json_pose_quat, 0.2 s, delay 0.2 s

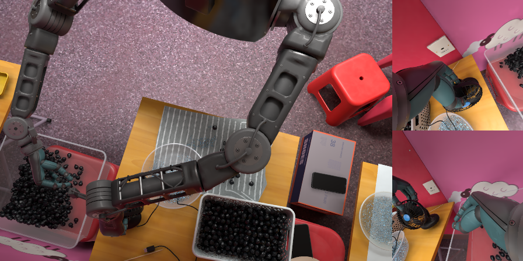R 623 -212 93, -11 84 -53, 99 12 -1, 0, tips 15 38 124, 16 56 125, 6 44 74, -10 40 66. L 630 -9 158, -33 -12 -94, -87 -36 35, 37, tips 15 -21 124, 21 -72 125, 4 -72 125, -13 -72 121. Base. Camera 529 195 1150, -22 -10 -97, -44 90 1
{"right": {"position": [0.623, -0.212, 0.093], "rotation": [0.364, -0.580, -0.655, -0.319], "gripper": 0.000, "thumb": [0.015, 0.038, 0.124], "index": [0.016, 0.056, 0.125], "middle": [0.006, 0.044, 0.074], "ring": [-0.010, 0.040, 0.066]}, "left": {"position": [0.630, -0.009, 0.158], "rotation": [0.144, 0.818, -0.547, -0.103], "gripper": 0.037, "thumb": [0.015, -0.021, 0.124], "index": [0.021, -0.072, 0.125], "middle": [0.004, -0.072, 0.125], "ring": [-0.013, -0.072, 0.121]}, "base": [0.000, 0.000, 0.000]}

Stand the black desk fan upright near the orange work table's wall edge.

{"right": {"ring": [-0.010, 0.040, 0.067]}, "left": {"position": [0.630, -0.008, 0.140], "rotation": [0.143, 0.819, -0.547, -0.101], "gripper": 0.022, "thumb": [0.015, -0.056, 0.112], "index": [0.021, -0.051, 0.119], "middle": [0.004, -0.062, 0.122], "ring": [-0.013, -0.066, 0.120]}}
